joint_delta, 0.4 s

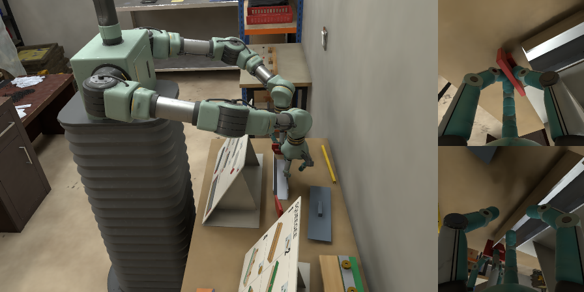R joints 81 9 -110 53 -94 69 23, 610 -36 67, 0 21 -98, -100 3 0, 44, tips 0 -28 146, 29 17 146, -24 14 146. L joints 78 22 -105 67 -111 76 -66, 577 137 49, -2 -8 -100, -1 -100 8, 4, tips 0 10 146, 5 -8 144, -5 -8 143. Torso joints 491. Base. Camera 470 -1105 909, -10 82 -56, 99 7 -7

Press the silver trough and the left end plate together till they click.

R522568491619477478561497t500500500i496497500m500500500 L499492499500500500498515t500475484i477518479m521517481 B500500500
